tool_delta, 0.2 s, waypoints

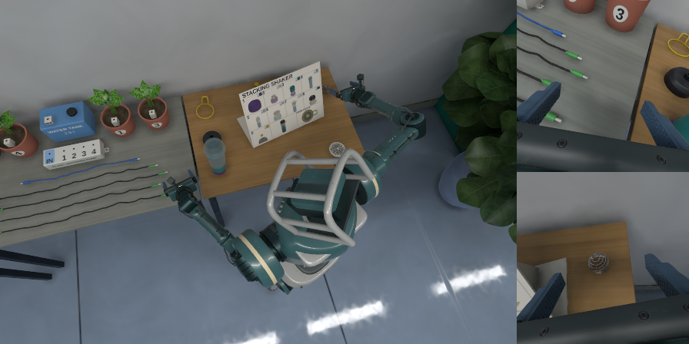R 459 1266 981, -33 56 76, 92 -1 40, 110. L -319 1283 485, -39 58 72, 88 -1 48, 110. Base. Camera 2194, 3 93 38, 100 -3 0

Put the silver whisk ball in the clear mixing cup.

R496497510503500499500 L500500500 B500500500
